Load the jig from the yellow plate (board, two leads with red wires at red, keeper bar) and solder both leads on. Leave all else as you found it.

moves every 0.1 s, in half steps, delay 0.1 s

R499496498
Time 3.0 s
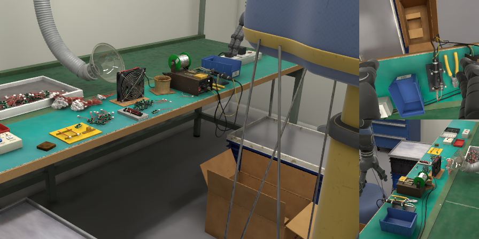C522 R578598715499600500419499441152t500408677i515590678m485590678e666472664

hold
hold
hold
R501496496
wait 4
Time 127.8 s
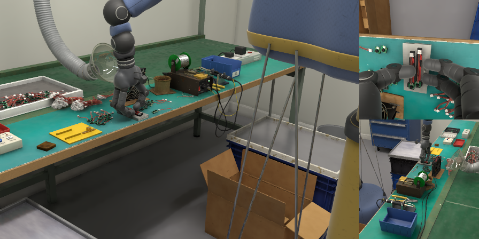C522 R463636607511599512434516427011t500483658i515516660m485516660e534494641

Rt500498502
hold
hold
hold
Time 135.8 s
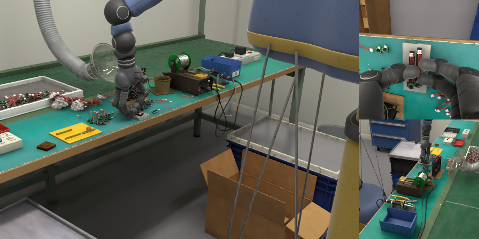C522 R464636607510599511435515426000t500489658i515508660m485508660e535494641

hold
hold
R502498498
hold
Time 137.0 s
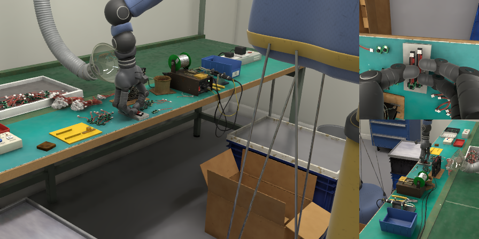C522 R464636607510599511435515426000t500489658i515508660m485508660e535494641

hold
hold
hold
hold
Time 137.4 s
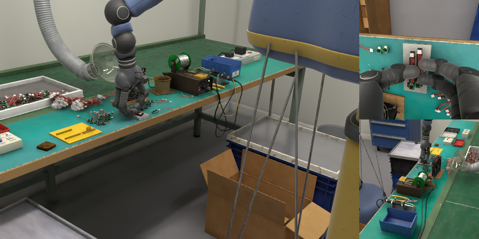C522 R464636607510599511435515426000t500489658i515508660m485508660e535494641

hold
hold
hold
hold
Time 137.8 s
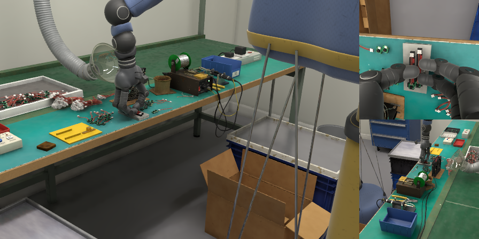C522 R464636607510599511435515426000t500489658i515508660m485508660e535494641

hold
Rt500502499i500499500
hold
hold
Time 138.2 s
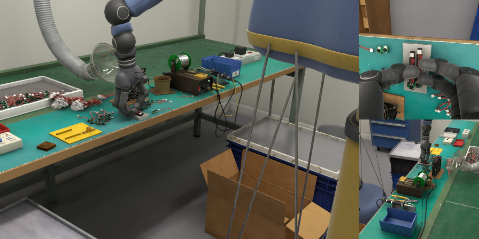C522 R464636607510599511435515426000t500489658i515508660m485508660e535494641

hold
hold
hold
hold
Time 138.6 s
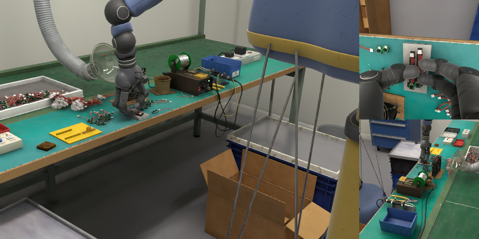C522 R464636607510599511435515426000t500489658i515509660m485508660e535494641

R500498498500502500500
hold
hold
hold
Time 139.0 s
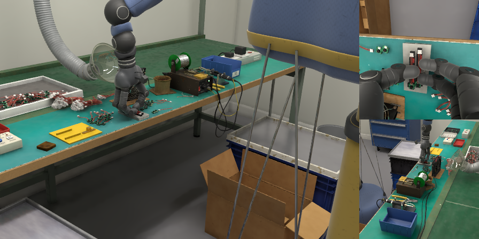C522 R464636608510599511434515426000t500489658i515509660m485508660e535494641

hold
hold
Rt500501500i500499500
Rt500499500i500501500m500501500
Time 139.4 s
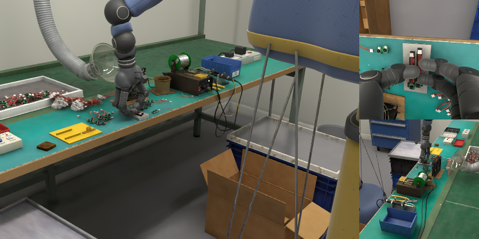C522 R464636608510599511434515426000t500489658i515509660m485508660e535494641

Rt500497500i500502500m500503500
Rt500496500i500504500m500504500
Rt500495500i500505500m500505500
Rt500496500i500507500m500505500
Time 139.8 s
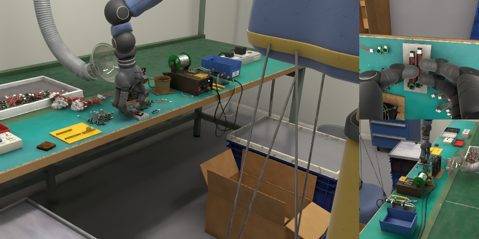C522 R464636608510599511434515426001t500487658i515510660m485510660e535494641

hold
Ri500503500
Rt500499500m500501500
Ri500499500
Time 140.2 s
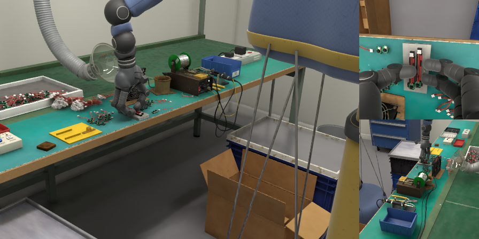C522 R464636607510599511434515426009t500484658i515516660m485515660e535494641

Rt500498501
hold
hold
hold
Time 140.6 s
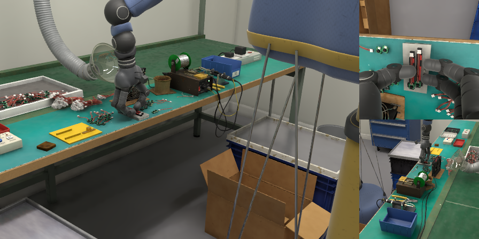C522 R464636607510599511434515426010t500483658i515516660m485515660e535494641

hold
hold
R502494498498500502500t500499501
R502490498496500503500
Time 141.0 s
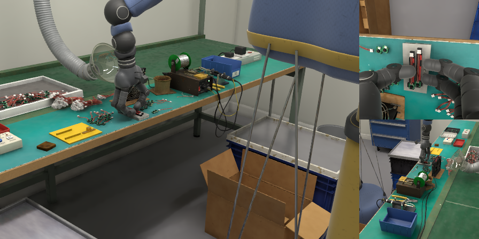C522 R464636607510599511434515426010t500483658i515516660m485515660e535494641

R500478498493500507500
R495466493489500510500t500501499
R491456491487498510500
R490456489489498510500
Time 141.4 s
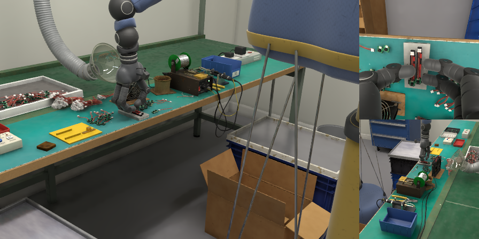C522 R463632607506600507433509426011t500482659i515516660m485515660e541492646

R489462492491500507500
R493474491493500505500
R495486495
R499494496
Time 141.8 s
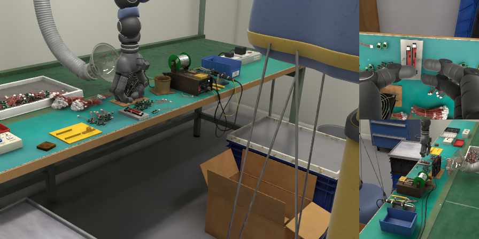C522 R461625606500600500434500425010t500483658i515516660m485515660e546489650

hold
hold
hold
Rt500498502i500502502m500502502
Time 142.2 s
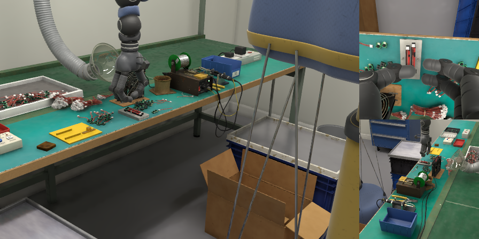C522 R461624605500600499434500425010t500483658i515516660m485515660e546489651

Rt500486513i500514512m500515512
Rt500464521i500540521m500540521
Rt500444517i500562516m500562516
Rt500442505i500557505m500557505
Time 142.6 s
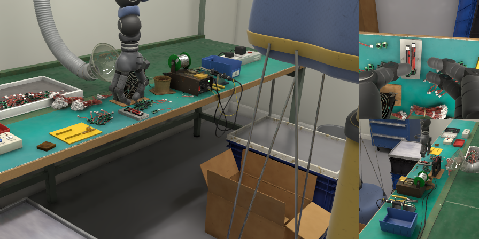C522 R461624605500600499434500425042t500467672i515532673m485532673e546489651

Rt500464498
Rt500481496i500515497m500515497
hold
hold
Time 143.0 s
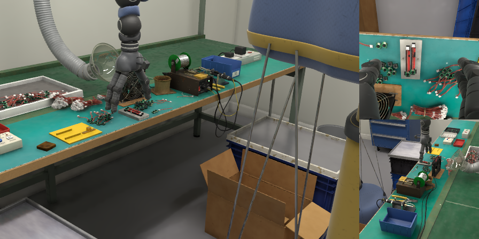C522 R461624605500600499434500425152t500411678i515588679m485588679e546489651

Rm500501500
Rt500504500i500496500m500496500e493496497
R497498494500494500500t500512500i500488500m500488500
R492498489500488500500t500512500
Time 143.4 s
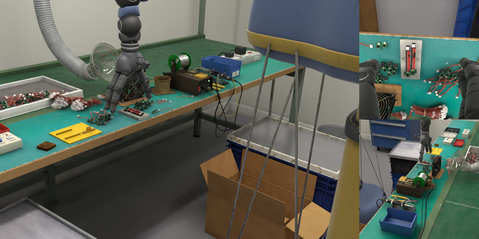C522 R461625605500600499434500425152t500408677i515590678m485590678e546489651

R487498480500480500500t500510499i500490499m500490499
R481500473500472500500t500508499i500490499m500490499
R477500469502466500500t500506500i500489500m500489500
R475500468502464500500t500506500i500488500m500488500
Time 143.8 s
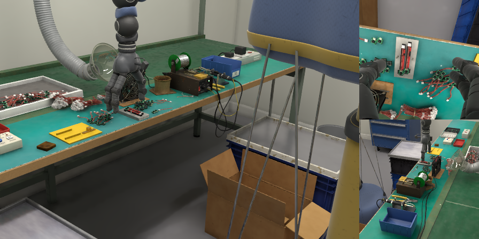C522 R459625602500600499445499416127t500424677i515574678m485574678e542488648

R474498466500464500500t500506500i500488500m500488500
R474498462500464500500t500507500i500488500m500488500
R474498462500462500500t500508500i500488500m500488500e463490469
R471498460500462500500t500509500i500488500m500488500e460490466
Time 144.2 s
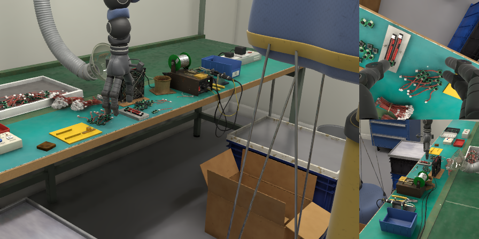C522 R453625595500600500469500405105t500431677i515559678m485559678e534486642

R469498460500464500500t500509500i500488500m500488500e462492465
R471498460500464500500t500509500i500488500m500488500e462492466
R472496462500464500500t500509500i500488500m500488500e462490466
R472496462500464500500t500509500i500488500m500488500
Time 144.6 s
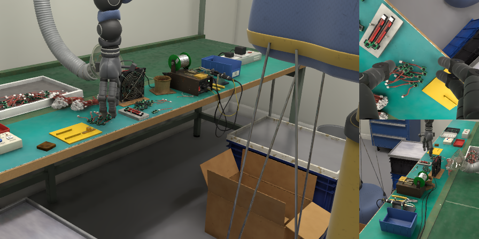C522 R447626587500600500497500400079t500442677i515545678m485545678e526483635

R471498460500464500500t500511500i500488500m500488500
R472498462500464500500t500512500i500489500m500489500
R472496464500462500500t500512500i500495500m500495500
R474496464500462500500t500512500i500496500m500496500
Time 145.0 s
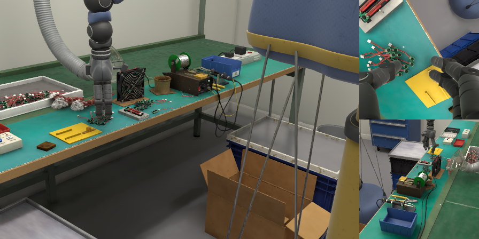C522 R441625579501600500524500403052t500455677i515530678m485530678e518481628

R476500465500464502500t500512500
R479504469500464502500t500501500i500497500m500498500
R481506471500464500500t500501499i500497499m500497499e472490462
R482506477500464500500t500501500i500499500m500499500e472494464
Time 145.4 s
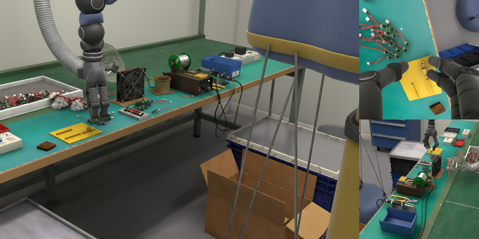C522 R436626572500600500549500413036t500468677i515526678m485527678e512480621

R482506478500464500500t500506499i500498499m500498499e477496467
R487506480500468500500i500499500m500499500
R489502483500476500500t500502500i500501500m500501500
R494502489500486500500i500501500m500500501
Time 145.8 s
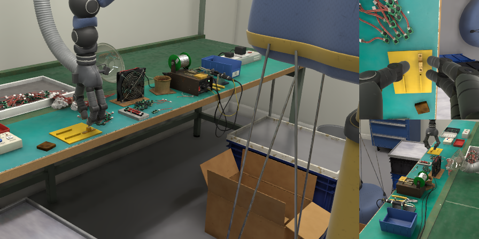C522 R432628568500600500570499429031t500471676i515524678m485525677e507477614

R497500494500494500500t500501500i500499500m500499500
Rt500501500i500500501m500499500
Ri500501500m500501500
hold
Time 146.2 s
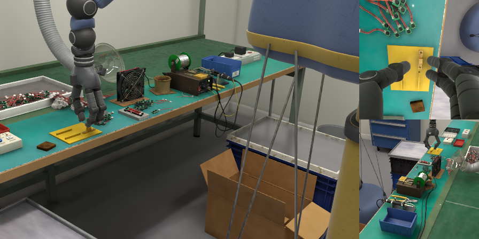C522 R431628567501600500575499434030t500472676i515525678m485525678e506477612

Ri500501500
hold
hold
R502502498500498502500
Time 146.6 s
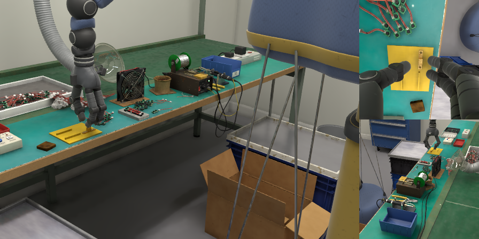C522 R431628567501600500575499434031t500472676i515526678m485526678e506477612

R504508499
R504516499502498500500
R502520500
R502518498
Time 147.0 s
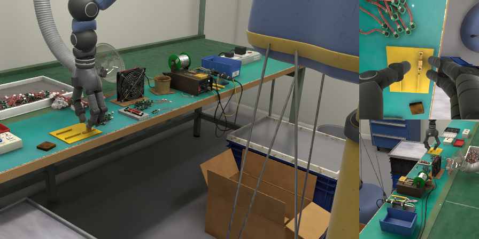C522 R431630567500600500575500434031t500472676i515526678m485526678e506479612

R502514498
R502510498
R502508498e507522503
Re507522505
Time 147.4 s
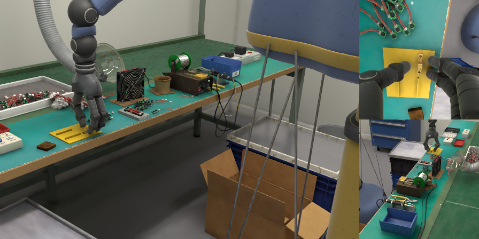C522 R432634567500600500576500435031t500472676i515526678m485526678e506481611

hold
hold
Rt500501500i500498500m500498500
Rt500504500i500495500m500495500
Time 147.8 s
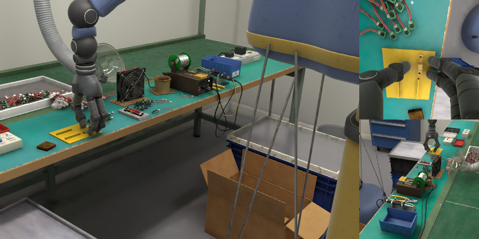C522 R432635567500600500576500435031t500472676i515526678m485526678e507484612

Ri500495500
Rt500504500i500495500m500495500
Rt500504500i500495500m500495500
Rt500504500i500495500m500495500
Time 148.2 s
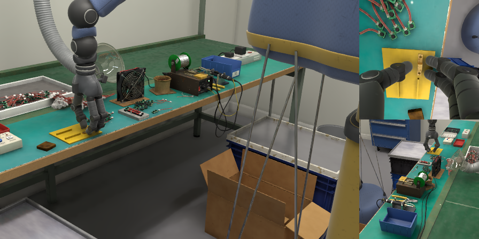C522 R432635567500600500576500435022t500476676i515521678m485521678e507484612

Rt500504500i500495500m500495500
Rt500504500i500495500m500495500
Rt500504501i500495500m500495500
Rt500504501i500495500m500495500
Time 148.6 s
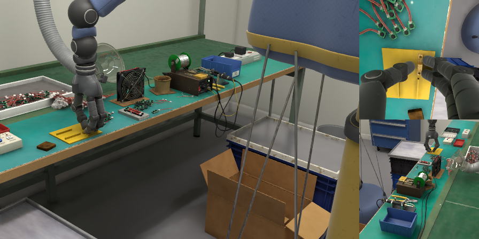C522 R432635567500600500576500435011t500481676i515515678m485515678e507484612

Rt500504500i500495500m500495500
Rt500506500i500495500m500495500
Rt500501500i500499500m500499500
Rt500504498i500498498m500498498
